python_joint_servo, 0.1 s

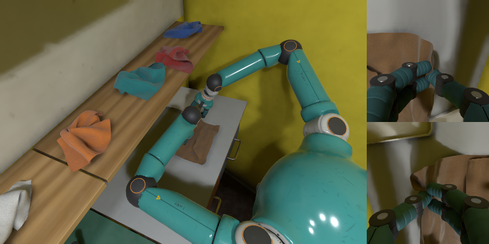R joints 142 69 -116 104 94 -51 -131, 604 -173 906, 39 11 -91, -89 -22 -41, 0, tips 0 -4 147, 12 7 148, -12 7 148. L joints 111 41 -64 102 -114 93 95, 565 1 910, 44 -4 -90, 88 23 42, 0, tips 0 7 147, 12 -4 147, -12 -5 148. Torso joints 374. Base. Camera 84 419 1659, 51 -49 -71, -74 -66 -7
right.servo_j([2.472, 1.201, -2.018, 1.820, 1.644, -0.889, -2.284])
right.gripper.move(0.000)
right.move_thumb(0.000, -0.004, 0.147)
right.move_index(0.012, 0.007, 0.148)
right.move_middle(-0.012, 0.007, 0.148)
left.servo_j([1.934, 0.721, -1.119, 1.777, -1.995, 1.625, 1.651])
left.gripper.move(0.000)
left.move_thumb(0.000, 0.007, 0.147)
left.move_index(0.012, -0.004, 0.147)
left.move_middle(-0.012, -0.005, 0.148)
torso.move(0.374)
base.move(0.000, 0.000, 0.000)

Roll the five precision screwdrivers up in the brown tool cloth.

right.servo_j([2.468, 1.197, -2.014, 1.808, 1.650, -0.890, -2.293])
right.move_thumb(0.000, 0.005, 0.143)
right.move_index(0.012, -0.001, 0.145)
right.move_middle(-0.012, -0.001, 0.145)
left.servo_j([1.935, 0.719, -1.119, 1.765, -1.995, 1.622, 1.642])
left.move_thumb(0.000, -0.003, 0.142)
left.move_index(0.012, 0.004, 0.144)
left.move_middle(-0.012, 0.005, 0.144)
base.move(-0.001, 0.001, -0.001)
